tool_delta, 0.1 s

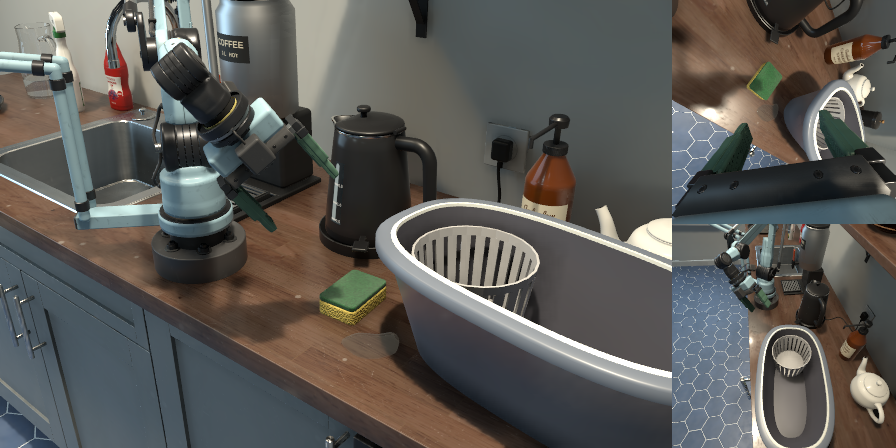R -54 351 776, 56 80 22, 76 -60 23, 94. Camera 572, -1 45 89, 100 1 0

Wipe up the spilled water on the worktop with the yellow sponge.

R508496525500508451500
